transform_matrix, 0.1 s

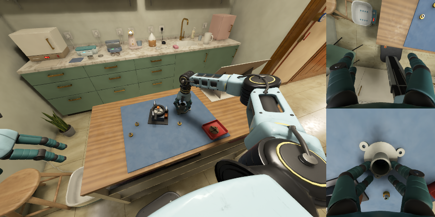R 518 -398 51, 0 0 -100, -77 -64 0, 37, tips 19 -26 131, 19 27 132, -19 25 131, -19 -25 131. L 352 213 296, 0 0 -100, 0 -100 0, 112, tips 19 66 131, 19 -66 131, -19 -66 131, -19 66 131. Base. Head -28 47. Camera 124 -39 584, 60 -33 -73, -47 -88 0
right matrix: 0.638 -0.770 0.003 0.518 -0.770 -0.638 0.002 -0.398 0.001 -0.004 -1.000 0.051; gripper: 0.037; thumb: 0.019 -0.026 0.131; index: 0.019 0.027 0.132; middle: -0.019 0.025 0.131; ring: -0.019 -0.025 0.131
left matrix: 1.000 0.001 -0.002 0.352 0.001 -1.000 0.000 0.213 -0.002 0.000 -1.000 0.296; gripper: 0.112; thumb: 0.019 0.066 0.131; index: 0.019 -0.066 0.131; middle: -0.019 -0.066 0.131; ring: -0.019 0.066 0.131
base: 0.000 0.000 0.000
head: -0.494 0.812

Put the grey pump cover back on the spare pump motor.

right gripper: 0.018; thumb: 0.019 0.000 0.120; index: 0.019 -0.012 0.113; middle: -0.019 -0.011 0.113; ring: -0.019 0.011 0.113
left matrix: 1.000 0.001 -0.002 0.352 0.001 -1.000 0.000 0.212 -0.002 0.000 -1.000 0.296
head: -0.491 0.812
